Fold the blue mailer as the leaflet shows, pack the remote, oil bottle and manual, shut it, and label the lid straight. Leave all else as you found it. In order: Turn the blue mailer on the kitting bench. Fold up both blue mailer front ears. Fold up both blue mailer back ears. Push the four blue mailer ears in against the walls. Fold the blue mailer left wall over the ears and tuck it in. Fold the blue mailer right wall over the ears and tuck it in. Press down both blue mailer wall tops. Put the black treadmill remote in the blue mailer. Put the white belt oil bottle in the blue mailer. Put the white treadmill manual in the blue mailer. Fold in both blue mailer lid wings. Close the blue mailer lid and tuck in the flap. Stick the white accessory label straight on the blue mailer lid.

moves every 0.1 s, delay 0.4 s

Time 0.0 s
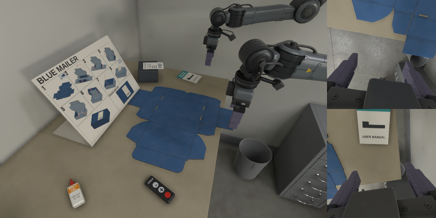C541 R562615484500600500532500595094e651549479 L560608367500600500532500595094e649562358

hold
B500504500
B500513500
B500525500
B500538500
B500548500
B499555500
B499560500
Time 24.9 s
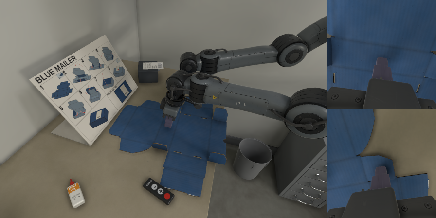C541 R517638424486599504529500596000e615570418 L505637385487599504529500596000e587572332

R521499529500499500500 L501500465
R535500519501494500500 L518502467
R547498506502489501500 L535501472
R554498500502487501500 L543502474
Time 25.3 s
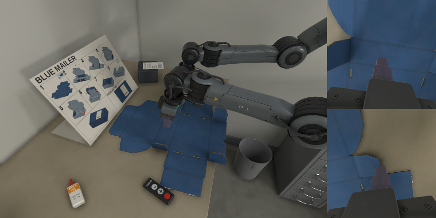C541 R520632432486599504529500596000e619574422 L503631376487599504529500596000e588576326

R550497499502488501500 L543501475
R530497500501492501500 L542500478
L544500482
R499500499 L545501485500500499500
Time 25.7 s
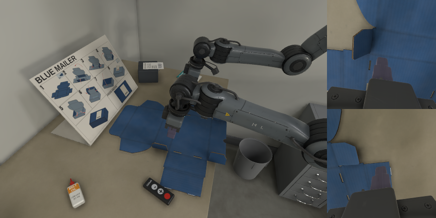C541 R537631439484599504518499598000e638587423 L513632362487599504529500596000e602588315

L546501488500500498500
L549502490500500498500
L545502491
L527501495500500499500
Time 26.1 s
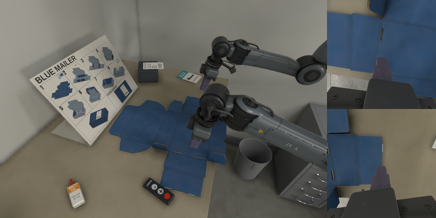C541 R548630439482598504508498600000e645591421 L535632352487599504529500596000e619595305

hold
hold
L499500501
R497500500500501500500 L498501501
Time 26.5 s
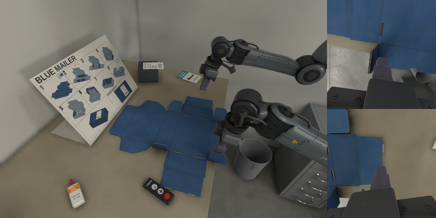C541 R548630439483598504509498600000e645591421 L553632349488599504529499596000e632597296

R478500501500505502500 L485501508500499499500
R457499504500509504500 L469501515499498499500
R446498505499511505500 L461502518499498500500
R451499504499511505500 L461505515499498500500
